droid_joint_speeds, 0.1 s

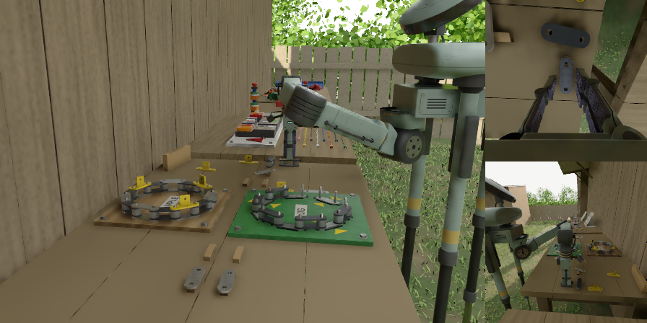R joints -28 110 75 120 65 92 -89, 539 -235 48, 0 0 -100, -11 -99 0, 34. Torso joints 575. Base. Camera 705 1310 412, 0 -97 -25, -100 0 0

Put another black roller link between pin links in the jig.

[0.03, -0.07, 0.16, 0.05, 0.14, -0.11, -0.02, 0.72, 0.000, 0.000, 0.000, 0.00]
